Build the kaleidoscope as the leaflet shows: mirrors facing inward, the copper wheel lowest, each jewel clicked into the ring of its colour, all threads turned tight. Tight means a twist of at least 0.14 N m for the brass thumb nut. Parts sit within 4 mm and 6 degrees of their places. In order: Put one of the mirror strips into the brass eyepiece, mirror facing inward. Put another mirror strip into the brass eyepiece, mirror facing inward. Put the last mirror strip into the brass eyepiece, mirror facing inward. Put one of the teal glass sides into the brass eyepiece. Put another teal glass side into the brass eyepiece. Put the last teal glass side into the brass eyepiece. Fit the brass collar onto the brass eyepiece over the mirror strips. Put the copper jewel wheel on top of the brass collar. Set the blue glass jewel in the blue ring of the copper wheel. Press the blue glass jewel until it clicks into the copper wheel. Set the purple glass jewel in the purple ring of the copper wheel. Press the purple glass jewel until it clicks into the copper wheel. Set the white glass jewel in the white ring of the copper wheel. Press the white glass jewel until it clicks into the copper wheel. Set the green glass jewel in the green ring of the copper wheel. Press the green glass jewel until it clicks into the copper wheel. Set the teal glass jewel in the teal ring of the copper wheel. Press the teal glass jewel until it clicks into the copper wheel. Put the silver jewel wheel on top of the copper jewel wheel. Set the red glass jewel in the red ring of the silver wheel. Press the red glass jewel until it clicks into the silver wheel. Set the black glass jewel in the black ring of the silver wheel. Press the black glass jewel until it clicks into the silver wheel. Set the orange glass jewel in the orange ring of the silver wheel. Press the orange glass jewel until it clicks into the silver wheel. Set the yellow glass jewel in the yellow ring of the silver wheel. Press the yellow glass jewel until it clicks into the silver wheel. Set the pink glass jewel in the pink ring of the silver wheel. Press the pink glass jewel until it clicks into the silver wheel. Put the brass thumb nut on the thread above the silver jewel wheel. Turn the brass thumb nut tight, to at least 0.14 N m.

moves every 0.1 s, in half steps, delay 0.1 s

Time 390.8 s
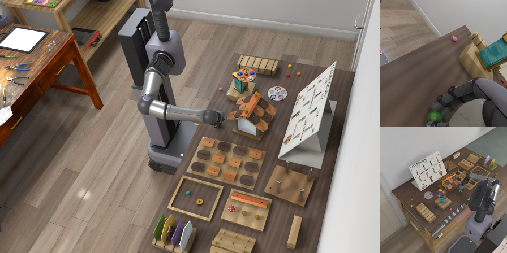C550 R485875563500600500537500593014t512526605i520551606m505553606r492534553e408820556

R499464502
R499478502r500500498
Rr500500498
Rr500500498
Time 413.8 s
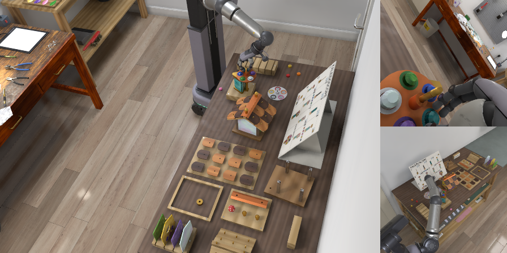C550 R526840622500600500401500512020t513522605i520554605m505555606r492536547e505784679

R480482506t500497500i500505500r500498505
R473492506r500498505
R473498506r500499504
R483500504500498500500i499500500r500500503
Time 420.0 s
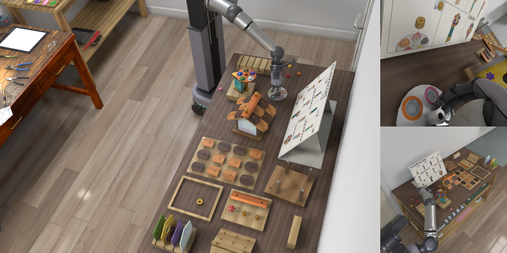C550 R565876610500600500482500402019t513524605i520556605m505555606r492534555e517798679

Rt500505500i500495500m500494500
Rt500503500i500494500m500494500
Rt500500499i500494500m500499499
Rt500506498i500498499m500497498
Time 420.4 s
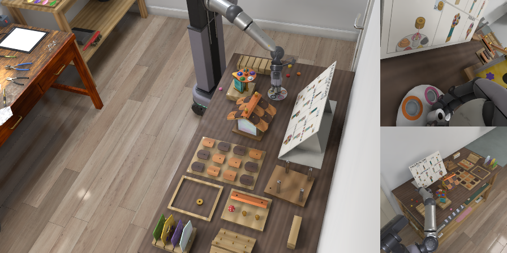C550 R565875610500600500483500402013t513526605i520552606m505551607r492534555e517798679

Rt501513496i500497498m500495497r500500498
Rt501517495i499496498m500493497
R499490502t501513497i499496499m500494498r500500497
R499478502
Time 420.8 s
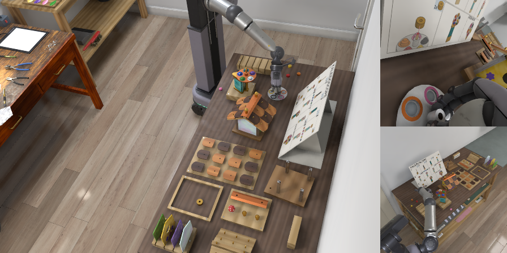C550 R565876610500600500482500402011t513528605i520551605m505551606r492534554e517798679

R499464502i499495498r500500498
R499456502m500493497r500500498
R499460502
Rt501513495m499492496r500500498
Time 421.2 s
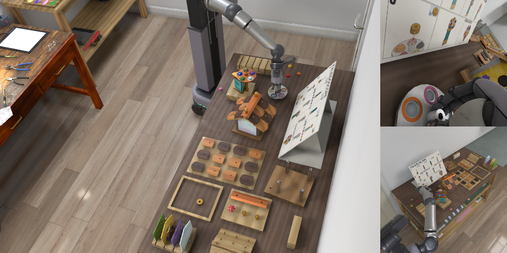C550 R565870610500600500483500402011t513528605i520550605m506551606r492534551e516795679

Rt501514495i499495498m499491496r500500498
Rt501516494i499494498r500500498
Rr500501498
Rt501515495
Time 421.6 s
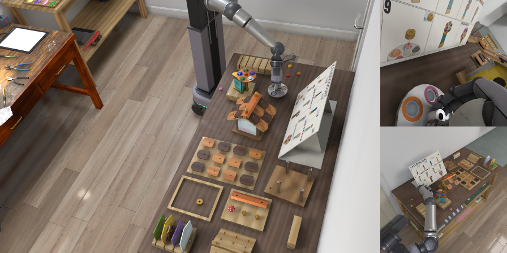C550 R565869610500600500482500402010t513528605i520550605m505551606r492534549e516794679

R500492504500498500500e491500496
R498466504500490500500
R497436503500480500500r500501499
R495402502500466500500
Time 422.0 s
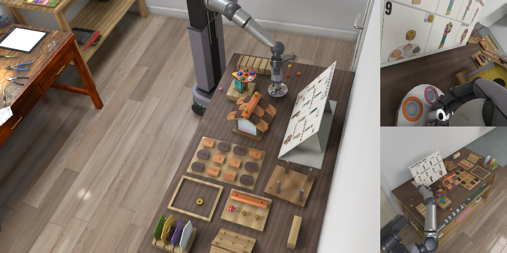C550 R565866610500600500485500401010t513528605i520550605m505551606r492535548e513792679

R491380505499452502500
R487372505499442502500
R482374505499438502500e410460496
R476384505499438502500
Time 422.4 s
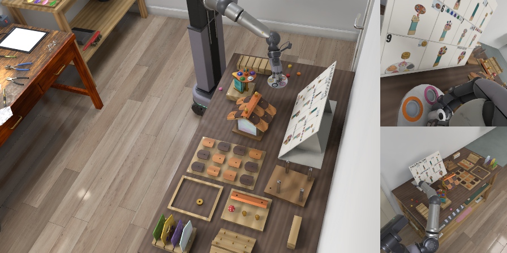C550 R564847610499600500513500401010t513528605i520550605m505551606r492536547e501782679

R472392505499440502500
R462404507499440502500
R453412508497442501500
R437426509497442501500
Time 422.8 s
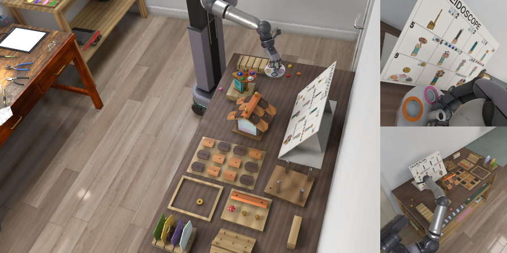C550 R559831611499600499543500410010t513528605i520550605m505551606r492536547e490780678

R421442511497442501500
R405462513499442502500
R394482512499442502500e401562496
R393500514499448502500e410576496
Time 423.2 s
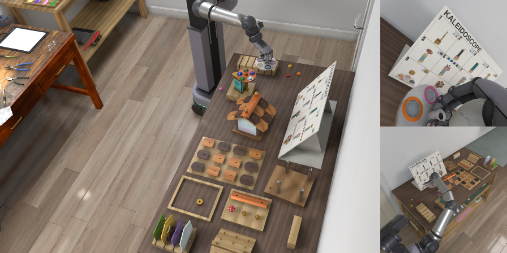C550 R545820612499600497574499432010t513528605i520550605m505551606r492536547e470786678

R400512513497454501500e422584499
R420524513497464501500e441578500
R441530509499474502500e460566502
R466522507499484502500
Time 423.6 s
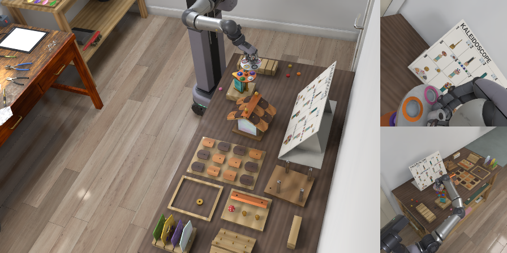C550 R530822614500600496588498452010t513528605i520550605m505551606r492536547e460797677

R485512504
hold
hold
hold
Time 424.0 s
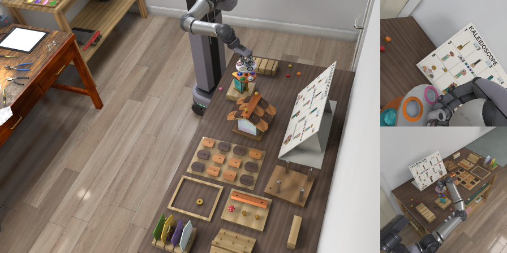C550 R525825614500600495591499458010t513528605i520550605m505551606r492536547e457802677

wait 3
R501500503
hold
hold
R502500501
R502504501
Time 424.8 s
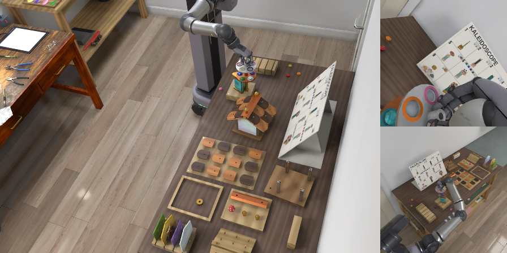C550 R525825614499600496591499458010t513528605i520550605m505551606r492536547e457802677

R501506503498500499500
R501508503
R501508503
R501510503
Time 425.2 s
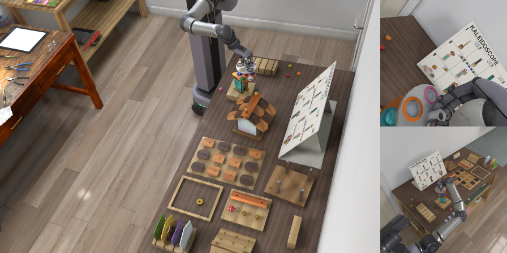C550 R526827614500600495591498458010t513528605i520550605m505551606r492536547e457803678

R501512503
R501512503
R501512503
R501512503
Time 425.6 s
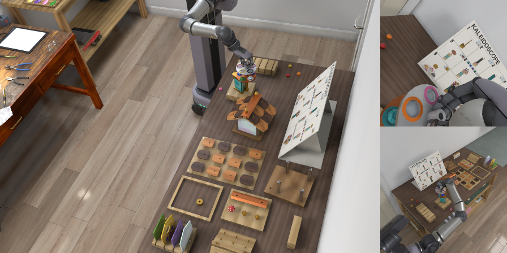C550 R526829614500600495591498458010t513528605i520550605m505551606r492536547e456804678

R501512503
R501512503
R501498503
hold
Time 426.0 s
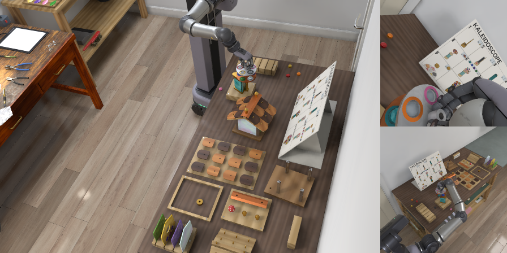C550 R526830614500600495591498458010t513528605i520550605m505551606r492536547e456805678

hold
hold
hold
hold
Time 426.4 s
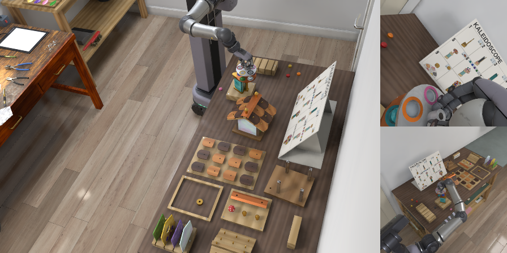C550 R526830614500600495591498458010t513528605i520550605m505551606r492536547e456805678

hold
R499498502
R499500502
R499504502
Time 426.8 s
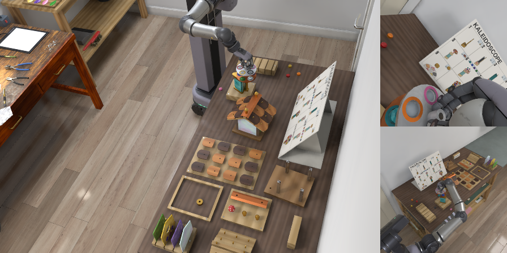C550 R526830614500600495591498458010t513528605i520550605m505551606r492536547e456805678

R501506503
R501508503
R501508503
R499510502
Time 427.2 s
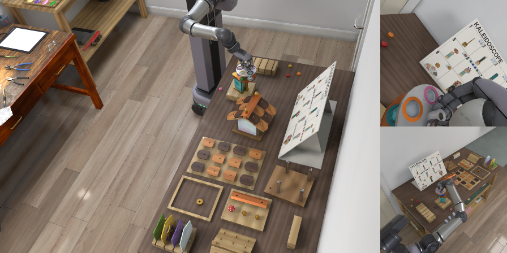C550 R526831614500600495591498458010t513528605i520550605m505551606r492536547e456805678

R499510502
R501508503
R501508503
R501508503
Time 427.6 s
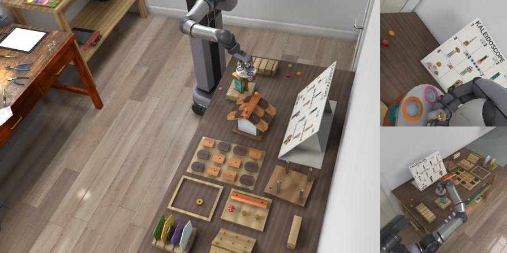C550 R525833614500600495591498458010t513528605i520550605m505551606r492536547e455806678

R501510503
Rt500515495m500490495r500501500
hold
hold
